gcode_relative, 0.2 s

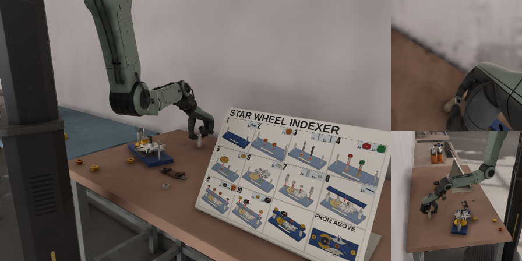R 528 306 36, 0 0 -100, 99 17 0, 8, tips 22 36 129, 24 73 131, 8 53 89, -13 49 79. Base. Camera -132 -821 442, 48 84 -27, 87 -50 -1

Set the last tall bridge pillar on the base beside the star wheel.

G91 G1 X0.0 Y0.0 Z0.0 A0.0 B0.0 C0.0 S6.1
M100 (thumb) -0.1 -2.5 -0.9
M100 (index) -0.3 0.2 -0.8
